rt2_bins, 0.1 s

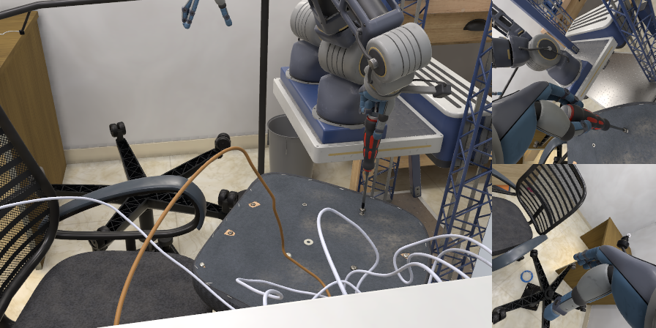R 521 7 951, 0 0 -100, 100 0 0, 81, tips 13 -10 103, 18 89 104, 3 90 105, -11 90 102. L 257 427 858, 0 -4 -100, 21 98 -4, 21, tips 13 -20 104, 20 -52 104, 6 -55 105, -8 -37 47. Camera 651 1224 1289, -16 -84 -51, -98 18 1

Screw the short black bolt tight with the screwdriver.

0 128 128 128 128 128 128 0 128 128 128 128 128 128 128 128 128 128 128 128 128 127 128 128 128 164 238 128 128 128 128 128 128 128 128 128 128 128 128
